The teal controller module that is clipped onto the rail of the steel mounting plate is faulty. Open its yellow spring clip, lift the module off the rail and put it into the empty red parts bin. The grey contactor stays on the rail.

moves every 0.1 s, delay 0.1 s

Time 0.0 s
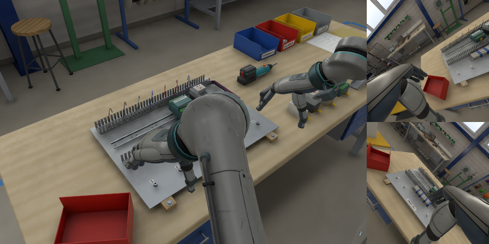C542 R567621396500600501420500560093t515490622i521603619m504605623r487605619l472601598e663601413 L495609340500600500580500440093t515510622i521397619m504395623r487394619l472398598e530599247

hold
R494503508501501501500
R484508520502502503500
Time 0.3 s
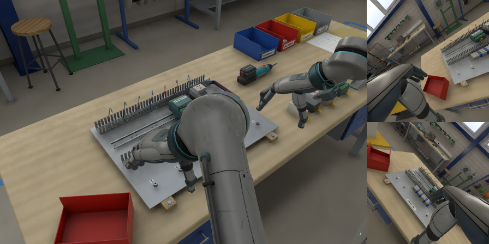C542 R566621397500600501420499561093t515490622i521603619m504605623r487605619l472601598e663601413 L495609340500600500580500440093t515510622i521397619m504395623r487394619l472398598e530599247

R476513532503503504500
R471516539503504505500
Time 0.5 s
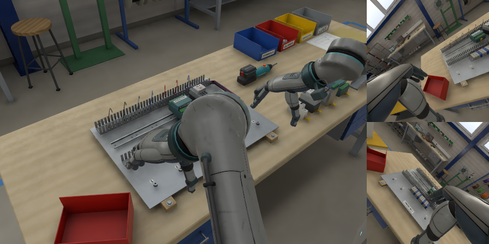C542 R561624404497600504422495563093t515490622i521603619m504605623r487605619l472602598e661603415 L495609340500600500580500440093t515510622i521397619m504395623r487394619l472398598e530599247

R469517540504504505500
R469517540504504506500
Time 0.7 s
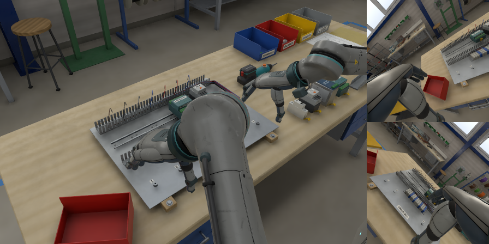C542 R555627411494600505424492564093t515490622i521603619m504605623r487605619l472602598e659603416 L495609340500600500580500440093t515510622i521397619m504395623r487394619l472398598e530599247

R469517540504504506500
R469518541504504506500
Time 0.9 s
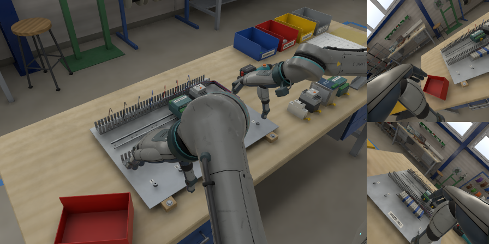C542 R549630420491599508426487566093t515490622i521603619m504605623r487605619l472602598e656605417 L495609340500600500580500440093t515510622i521397619m504395623r487394619l472398598e530599247

R469518542504504506500
R468517541504504506500
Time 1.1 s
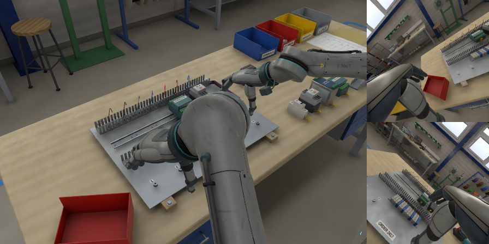C542 R540635431487598512429482568093t515490622i521603619m504605623r487605619l472602598e650607419 L495609340500600500580500440093t515510622i521397619m504395623r487394619l472398598e530599247

R468517541504505506500e477512507
R468517541505505506500
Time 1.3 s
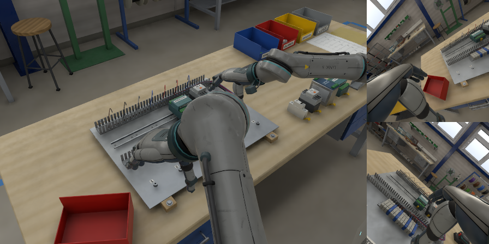C542 R533639441483597516432477570093t515490622i521603619m504605623r487605619l472602598e645609420 L495609340500600500580500440093t515510622i521397619m504395623r487394619l472398598e530599247

R469517540505504506500
R469518541504504507500
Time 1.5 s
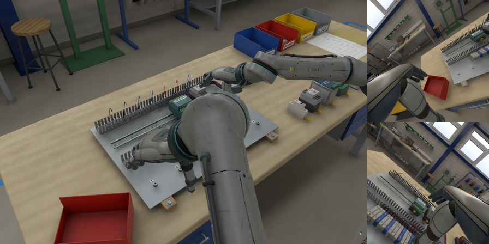C542 R528641447481596519435474571093t515490622i521603619m504605623r487605619l472602598e642611421 L495609340500600500580500440093t515510622i521397619m504395623r487394619l472398598e530599247

R469519540505505508500
R471521538506506508500
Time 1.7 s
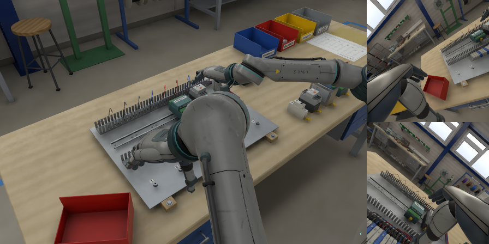C542 R521645456477595522438469572093t515490622i521603619m504605623r487605619l472602598e636613422 L495609340500600500580500440093t515510622i521397619m504395623r487394619l472398598e530599247

R473523535505505507500
R475525532
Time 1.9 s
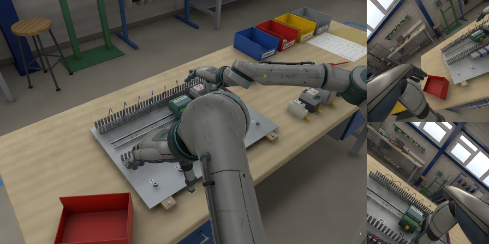C542 R515650465474593527443463573093t515490622i521603619m504605623r487605619l472602598e630616422 L495609340500600500580500440093t515510622i521397619m504395623r487394619l472398598e530599247

R478527528
R481529524
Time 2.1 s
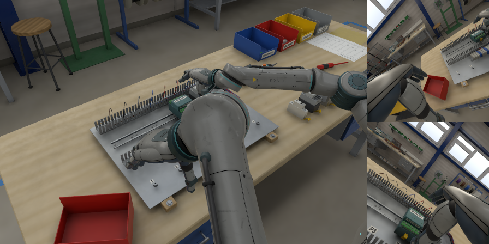C542 R510656471473592528444461573093t515490622i521603619m504605623r487605619l472602598e624620421 L495609340500600500580500440093t515510622i521397619m504395623r487394619l472398598e530599247

R485527519
R490521513
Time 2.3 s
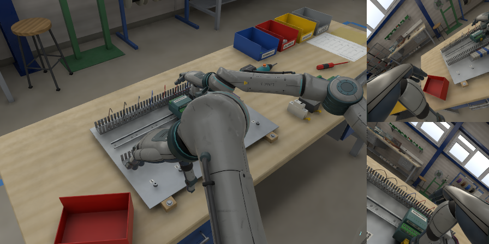C542 R505663477472592528444461573093t515490622i521603619m504605623r487605619l472602598e616626420 L495609340500600500580500440093t515510622i521397619m504395623r487394619l472398598e530599247

R495513507
R498506502
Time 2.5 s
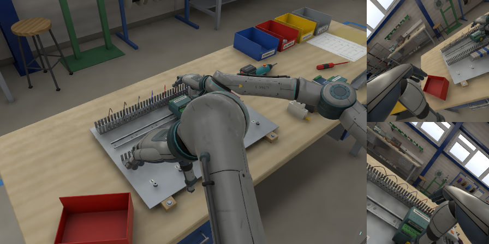C542 R504666479472592528444461573093t515490622i521603619m504605623r487605619l472602598e615628419 L495609340500600500580500440093t515510622i521397619m504395623r487394619l472398598e530599247

hold
hold
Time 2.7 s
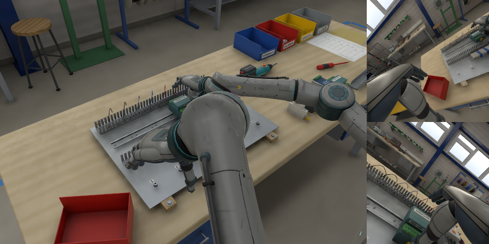C542 R504667479472592529444460573093t515490622i521603619m504605623r487605619l472602598e614629419 L495609340500600500580500440093t515510622i521397619m504395623r487394619l472398598e530599247

R500502500e500506502
R500508502e500509502
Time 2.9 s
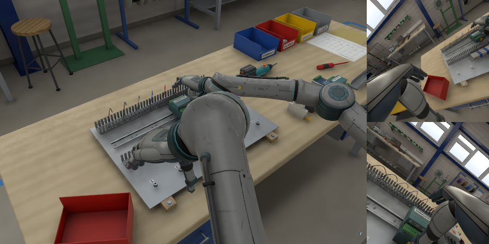C542 R504667479472592529444460573093t515490622i521603619m504605623r487605619l472602598e614629419 L495609340500600500580500440093t515510622i521397619m504395623r487394619l472398598e530599247

R500515505e497509501
R500514504e498505500
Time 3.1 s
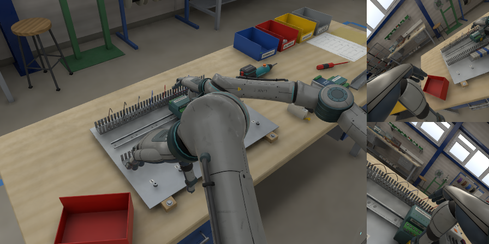C542 R504669479472592529444460573093t515490622i521603619m504605623r487605619l472602598e614631420 L495609340500600500580500440093t515510622i521397619m504395623r487394619l472398598e530599247

R500511501
R500507498
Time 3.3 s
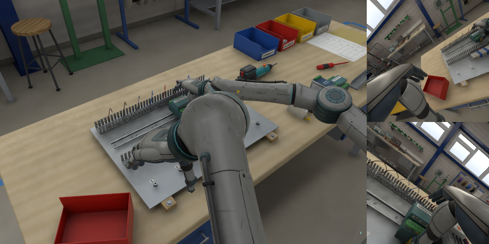C542 R504673480472592529444460573093t515490622i521603619m504605623r487605619l472602598e613632420 L495609340500600500580500440093t515510622i521397619m504395623r487394619l472398598e530599247

R501506497
R503507497
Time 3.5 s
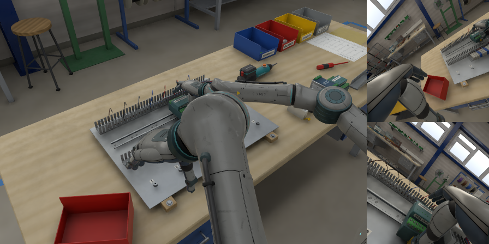C542 R504673480472592529444460573093t514491622i521603619m504605623r487605619l472602598e614632420 L495609340500600500580500440093t515510622i521397619m504395623r487394619l472398598e530599247

R503508497
R504508496t501497500
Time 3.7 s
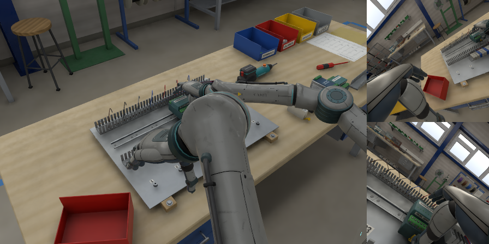C542 R505674479472592528444460573093t514492622i521603619m504605623r487605619l472602598e614632420 L495609340500600500580500440093t515510622i521397619m504395623r487394619l472398598e530599247

R504506496t501498500
R502499498
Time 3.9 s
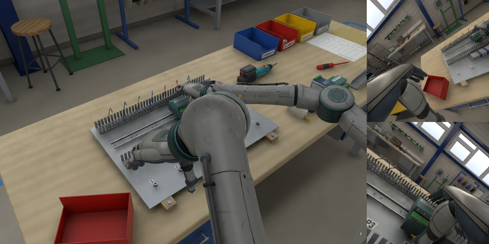C542 R506676478472592528444460573093t515489622i521603619m504605623r487605619l472602598e616632421 L495609340500600500580500440093t515510622i521397619m504395623r487394619l472398598e530599247

R500492500t501501500
R497488502t500501500
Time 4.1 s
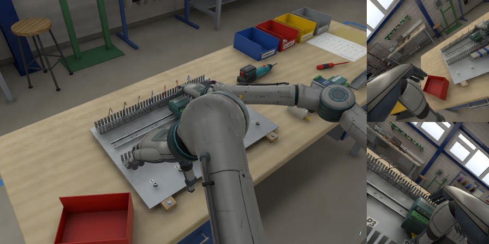C542 R506675477472592529444460573093t515489622i521603619m504605623r487605619l472602598e617632421 L495609340500600500580500440093t515510622i521397619m504395623r487394619l472398598e530599247

R495488505
R497492505
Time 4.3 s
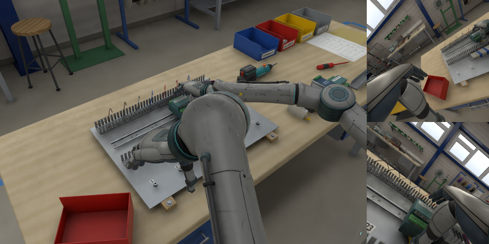C542 R505672478472592529444460573093t515490622i521603619m504605623r487605619l472602598e616631421 L495609340500600500580500440093t515510622i521397619m504395623r487394619l472398598e530599247

hold
hold
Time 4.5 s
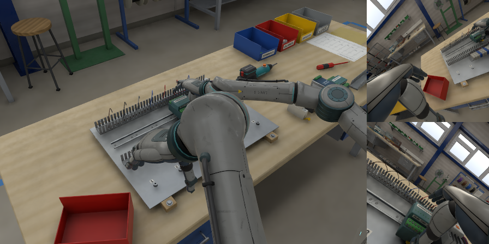C542 R505671479472592529444460573093t515490622i521603619m504605623r487605619l472602598e615631420 L495609340500600500580500440093t515510622i521397619m504395623r487394619l472398598e530599247

R500500500
R499501500499500499500
R498505498494499496500
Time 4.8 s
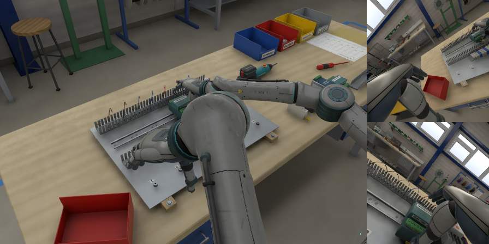C542 R505671479472592529444460573093t515490622i521603619m504605623r487605619l472602598e615631420 L495609340500600500580500440093t515510622i521397619m504395623r487394619l472398598e530599247

R497508496490499492500t500505500i500496501m500495500r500495500l500497502
R496510497488500490500
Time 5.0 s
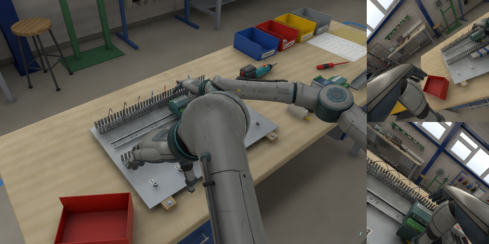C542 R504672479474593525443464574093t515490622i521603619m504605623r487605619l472602598e613631419 L495609340500600500580500440093t515510622i521397619m504395623r487394619l472398598e530599247

R496510500488500491500t500510500i500491503m500490500r500490500l500493504
R498507500492499494500t500512500i500493502m500488500r500489500l501491504
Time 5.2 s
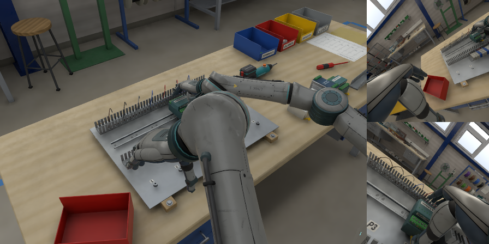C542 R504674478481597516441476577092t515494622i521600620m504601623r488601620l472599600e608632416 L495609340500600500580500440093t515510622i521397619m504395623r487394619l472398598e530599247

R499504500t500511500i500494502m500488500r500489500l501491504
R500502500t500511500i500490501m500488500r500489500l501491503
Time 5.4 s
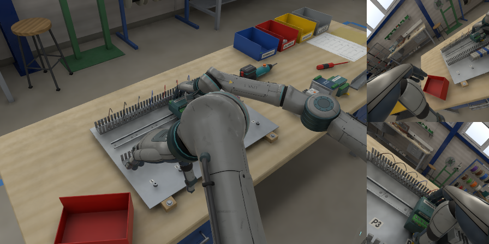C542 R503675478486599509439484578078t515502622i521594622m504596623r488593620l472593603e602634413 L495609340500600500580500440093t515510622i521397619m504395623r487394619l472398598e530599247

Rt500510500i500489501m500487500r500495500l500491503
Ri500502500m500488500r500502500l500491502
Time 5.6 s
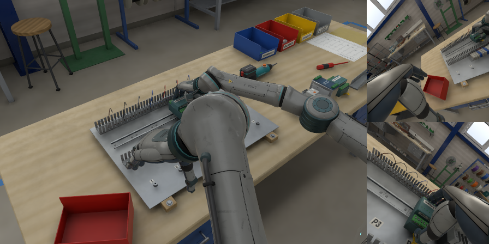C542 R503675478486599510439484578072t515506622i521592622m504594623r488590620l472589604e602634412 L495609340500600500580500440093t515510622i521397619m504395623r487394619l472398598e530599247

Rt500496500m500488500l500497501
Rt500494499m500488500l500498501
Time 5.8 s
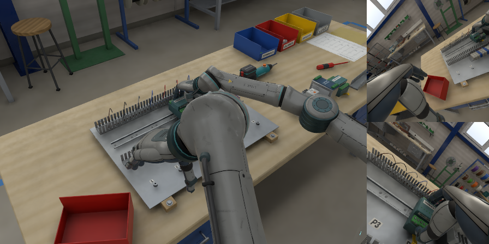C542 R503675478486599510439484578068t515509622i521592622m504591623r488590620l472581606e602634412 L495609340500600500580500440093t515510622i521397619m504395623r487394619l472398598e530599247

Rt500495500i500496501m500501500l500505499
Rt500515499i499486502m500497500r500499500
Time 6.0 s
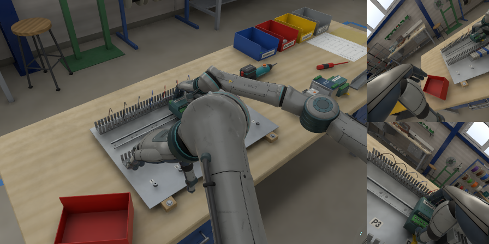C542 R503675478486598510439483578071t515506622i521594622m504590623r488592620l472582606e602634412 L495609340500600500580500440093t515510622i521397619m504395623r487394619l472398598e530599247

Rt502535494i499477501m500492499r500496500
Rt503545488i499471500m500487499r500494500
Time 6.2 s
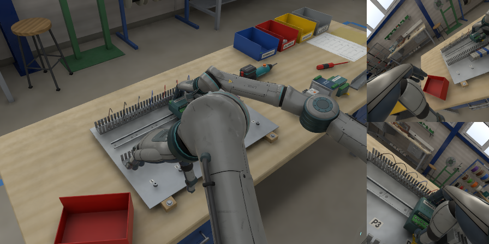C542 R503675478486598510439483578068t515507622i521591622m504590623r488592620l472585606e602634413 L495609340500600500580500440093t515510622i521397619m504395623r487394619l472398598e530599247

R501503499t503540489i499471500m500486499r500494500
R501501500t504540487i499468498m500483498r500493500l500498501
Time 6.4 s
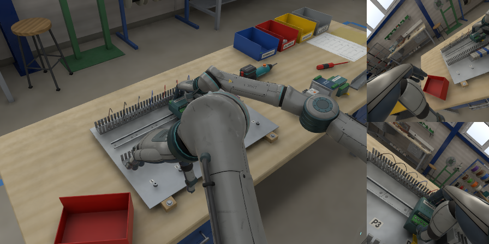C542 R503675478486599510439484578062t515513622i521590623m504589623r487590620l472586605e602634412 L495609340500600500580500440093t515510622i521397619m504395623r487394619l472398598e530599247

R500499500i499467498l500497501
R501498499
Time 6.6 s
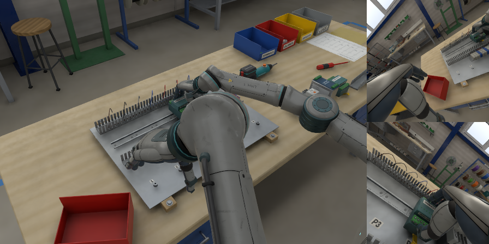C542 R503675478487599509439485578060t515514622i521590623m504589623r487589620l472586605e601634412 L495609340500600500580500440093t515510622i521397619m504395623r487394619l472398598e530599247

R501496499t503540486r500493500
R501494499
